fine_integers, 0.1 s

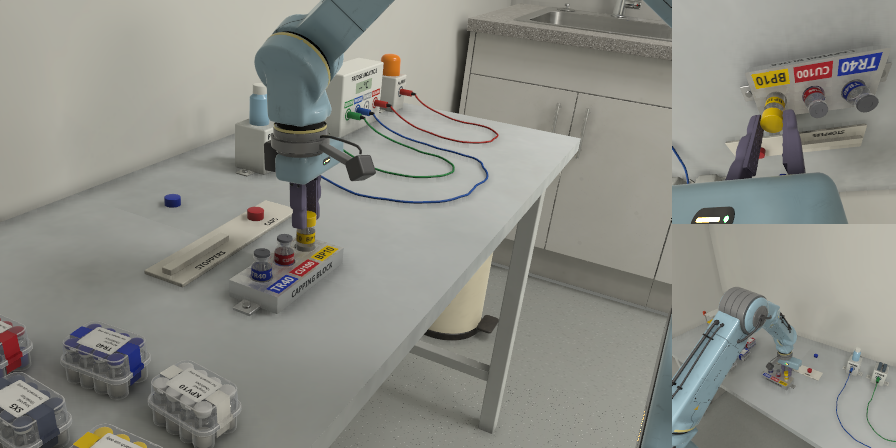R 611 22 68, -6 0 -100, -5 100 0, 23. Camera 208 689 424, 43 -80 -42, -87 -49 6
61139,2180,6807,759,-30777,29,2279

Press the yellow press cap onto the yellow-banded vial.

61091,2198,6208,755,-30768,42,35
